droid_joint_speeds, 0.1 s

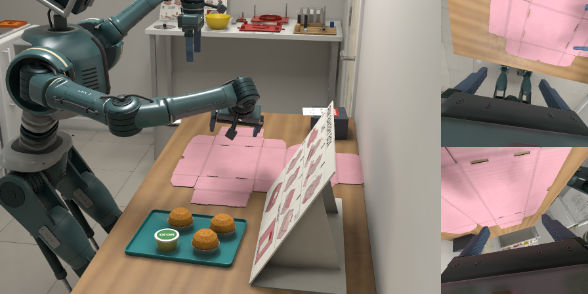R joints 83 30 -73 58 -59 90 -67, 559 -116 124, -21 65 -73, -98 -17 13, 110. L joints 131 26 -100 93 -54 97 -114, 408 85 288, 0 0 -100, 0 -100 0, 110. Torso joints 340. Base. Camera 762 -1705 723, -14 92 -38, 99 15 0

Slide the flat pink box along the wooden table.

[0.20, -0.23, -0.23, -0.17, -0.03, 0.02, 0.15, 0.00, 0.00, -0.01, 0.00, -0.01, 0.00, 0.01, 0.00, 0.00, -0.003, 0.000, 0.000, 0.00]
